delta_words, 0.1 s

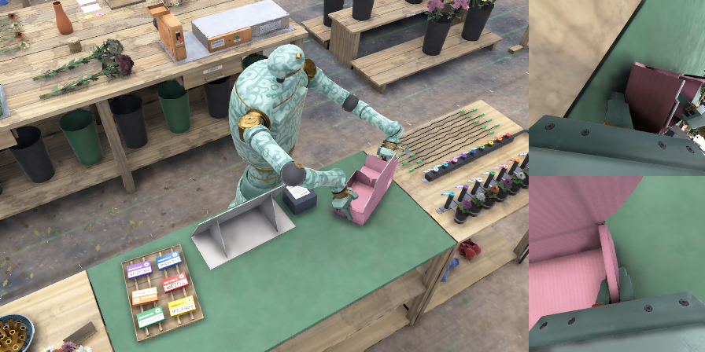R 371 1608 1250, 41 86 -30, -56 -3 -83, 9. L 550 1601 1511, -25 80 -54, -45 -59 -67, 0. Base. Camera 1632, -1 73 68, 100 1 0

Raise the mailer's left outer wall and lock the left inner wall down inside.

R down 5 tipnear 3 cw 1 tipleft 1 close 9 L left 2 up 7 near 4 cw 1 B500500500
